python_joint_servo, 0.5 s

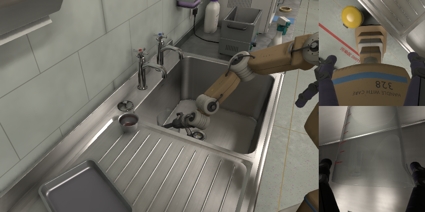R joints 26 56 -62 75 -14 -68 45, 368 -636 735, 25 -74 -62, 95 32 0, 126, tips 0 -81 143, 0 79 144. L joints 166 -15 -124 78 -27 80 -59, 283 -25 1237, 0 0 -100, 0 -100 0, 126, tips 0 75 146, 0 -74 147. Torso joints 511. Camera 689 201 1560, -24 -74 -63, -95 31 -1
right.servo_j([0.452, 0.978, -1.086, 1.307, -0.250, -1.184, 0.789])
right.gripper.move(0.126)
right.move_thumb(0.000, -0.081, 0.143)
right.move_index(0.000, 0.079, 0.144)
left.servo_j([2.896, -0.264, -2.167, 1.356, -0.467, 1.403, -1.037])
left.gripper.move(0.126)
left.move_thumb(0.000, 0.075, 0.146)
left.move_index(0.000, -0.074, 0.147)
torso.move(0.511)

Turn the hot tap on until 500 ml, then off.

right.servo_j([0.420, 0.998, -1.037, 1.398, -0.292, -1.250, 0.811])
right.move_thumb(0.000, -0.078, 0.144)
right.move_index(0.000, 0.078, 0.144)
